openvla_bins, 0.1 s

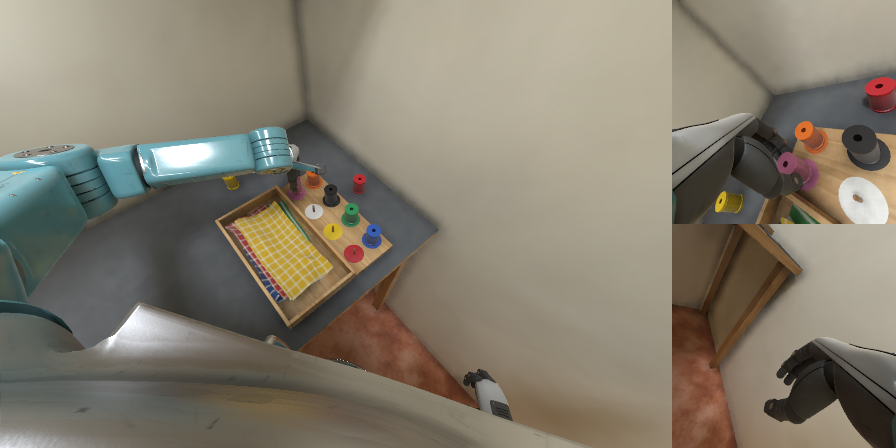R 296 380 591, 3 45 89, 28 -86 42, 34, tips 15 22 125, 21 71 125, 4 71 126. L -106 -111 683, 0 53 85, 8 84 -53, 27, tips 15 -24 124, 21 -67 125, 4 -66 126. Base. Camera 1365, 0 -53 -85

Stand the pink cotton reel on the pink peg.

128 128 128 128 128 128 91 128 128 128 128 128 128 128 128 128 128 129 130 128 128 128 33 128 128 128 128 128 128 128 128 128 128 128 128
